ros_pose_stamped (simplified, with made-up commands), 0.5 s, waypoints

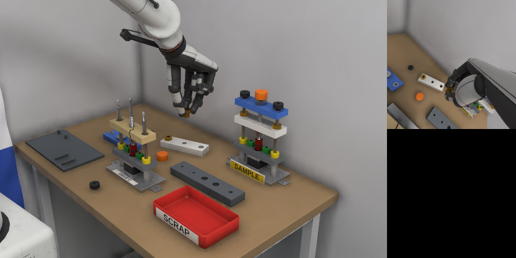R 698 48 164, -3 0 -100, 99 11 -3, 11, tips 21 51 176, 34 82 178, 8 83 178, -14 61 80, -31 59 72. Base. Camera -166 -754 651, 67 61 -42, 66 -75 -1
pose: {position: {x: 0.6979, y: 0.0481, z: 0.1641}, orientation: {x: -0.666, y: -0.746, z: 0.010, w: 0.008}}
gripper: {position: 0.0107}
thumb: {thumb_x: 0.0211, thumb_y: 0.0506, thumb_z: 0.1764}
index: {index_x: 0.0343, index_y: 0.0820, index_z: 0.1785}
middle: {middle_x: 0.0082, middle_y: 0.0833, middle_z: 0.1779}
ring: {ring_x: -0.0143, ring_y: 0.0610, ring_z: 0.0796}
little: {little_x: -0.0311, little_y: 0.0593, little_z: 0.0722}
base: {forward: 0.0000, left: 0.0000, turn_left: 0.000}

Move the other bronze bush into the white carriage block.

pose: {position: {x: 0.7611, y: 0.0501, z: 0.0703}, orientation: {x: -0.620, y: -0.784, z: 0.002, w: 0.001}}
gripper: {position: 0.0000}
thumb: {thumb_x: 0.0224, thumb_y: 0.0643, thumb_z: 0.1723}
index: {index_x: 0.0322, index_y: 0.0739, index_z: 0.1756}
middle: {middle_x: 0.0080, middle_y: 0.0764, middle_z: 0.1750}
ring: {ring_x: -0.0145, ring_y: 0.0614, ring_z: 0.0793}
little: {little_x: -0.0304, little_y: 0.0588, little_z: 0.0728}
base: {forward: -0.0001, left: 0.0000, turn_left: 0.000}
